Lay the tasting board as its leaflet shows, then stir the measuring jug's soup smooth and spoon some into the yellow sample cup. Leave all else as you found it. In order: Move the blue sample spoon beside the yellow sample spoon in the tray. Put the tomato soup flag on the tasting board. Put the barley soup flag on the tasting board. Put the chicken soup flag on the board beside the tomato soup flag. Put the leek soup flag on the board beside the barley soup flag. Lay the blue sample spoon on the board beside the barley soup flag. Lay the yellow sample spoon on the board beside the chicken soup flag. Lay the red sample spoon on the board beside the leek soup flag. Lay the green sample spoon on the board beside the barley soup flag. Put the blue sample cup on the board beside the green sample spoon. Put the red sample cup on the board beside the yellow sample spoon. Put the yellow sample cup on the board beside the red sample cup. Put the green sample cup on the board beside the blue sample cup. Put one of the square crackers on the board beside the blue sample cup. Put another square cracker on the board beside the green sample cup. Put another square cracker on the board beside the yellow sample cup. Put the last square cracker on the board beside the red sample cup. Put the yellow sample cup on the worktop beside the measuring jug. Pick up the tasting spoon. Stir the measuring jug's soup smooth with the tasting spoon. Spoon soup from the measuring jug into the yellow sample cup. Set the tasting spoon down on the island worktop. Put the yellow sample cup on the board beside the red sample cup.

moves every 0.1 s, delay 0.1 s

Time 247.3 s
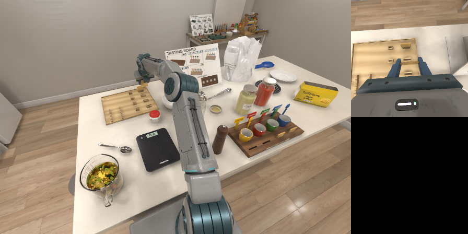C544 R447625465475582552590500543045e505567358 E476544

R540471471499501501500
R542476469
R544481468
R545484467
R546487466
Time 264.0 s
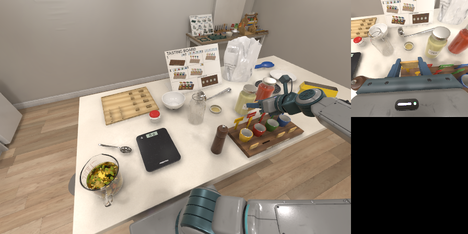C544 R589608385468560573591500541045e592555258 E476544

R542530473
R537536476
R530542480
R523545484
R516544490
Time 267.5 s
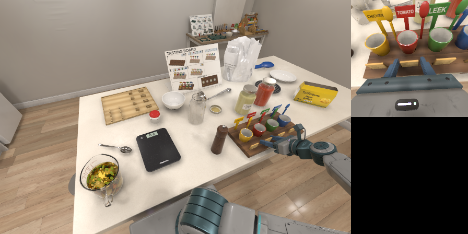C544 R613650369468560573591499541058e606586247 E476544

R500492500
R499485500499500500500
R498480500498500500500
R494478501495498500500
R490479501491496499500
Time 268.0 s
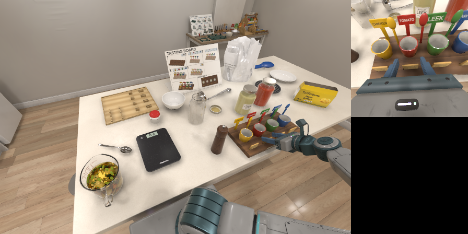C544 R612643369468562572591500541058e605582247 E476544

R483481503485495497510
R475485504480495496500
R470491505476496493500
R469496505475498490500
R469499505478501487500
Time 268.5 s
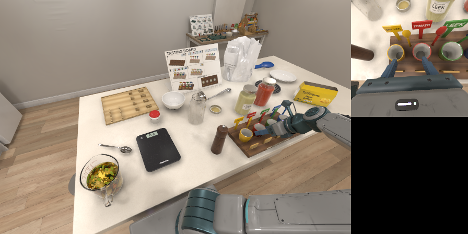C544 R600635371469584544588508546068e595557264 E476544

R471502505481503486500
R477504504486503488500
R484505504491503491500
R491504502495502494500
R495501501
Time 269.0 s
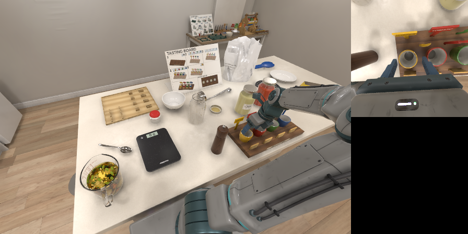C544 R588637373490597520591501541068e577538285 E476544

hold
hold
hold
R500504500
R500508499e505504501
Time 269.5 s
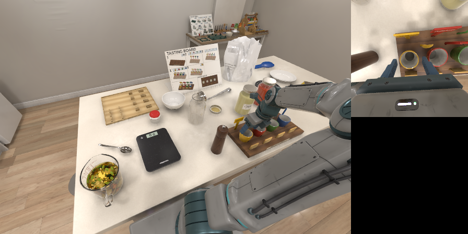C544 R587637373491598519591500540068e575537287 E476544

R500511499e506505502
R500512500e505505503
R500513500499500499500e505505504
R500512499e505504505
R499510499500500500500e504503504
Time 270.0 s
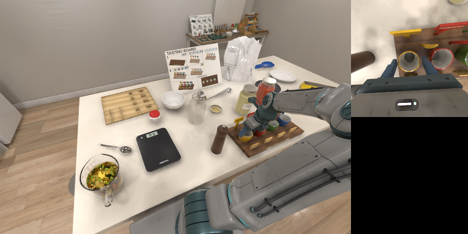C544 R587644373492598519591500540068e578539288 E476544

R500508500
R500505500
R500501500500500500460
R500500500500500500460
R500500500500500500460
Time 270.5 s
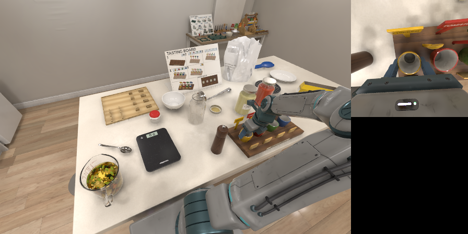C544 R587647373492598519591500540057e579541290 E476544

R500500500500500500490
R500499500500500500490
R500495500500500500490
R500489500
R499482500
R498477500
